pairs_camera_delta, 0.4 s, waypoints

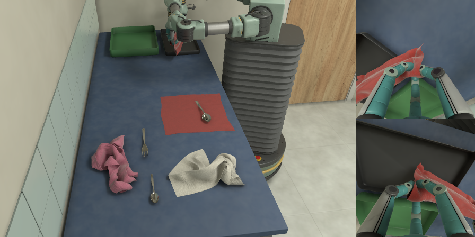R 15 -591 2027, 0 80 60, -17 59 -79, 1, tips 0 -8 147, 10 3 147, -5 5 148. L -27 -446 1836, 0 79 61, -17 60 -78, 3, tips 0 5 146, 8 -7 147, -10 -7 147. Base. Camera 874, 0 -80 -61

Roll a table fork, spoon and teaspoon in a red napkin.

R: position x=-31 y=-25 z=+32 rotation rx=-0.1 ry=-4.4 rz=-2.8 grip=+54 thumb thumb_x=+0 thumb_y=+35 thumb_z=-28 index index_x=-42 index_y=-22 index_z=-43 middle middle_x=+42 middle_y=-26 middle_z=-49 | L: position x=-9 y=-22 z=+29 rotation rx=+0.0 ry=-0.6 rz=-0.4 grip=+48 thumb thumb_x=+0 thumb_y=-33 thumb_z=-28 index index_x=-40 index_y=+26 index_z=-44 middle middle_x=+41 middle_y=+24 middle_z=-41 | base forward=+0 left=+0 turn_left=+0.0
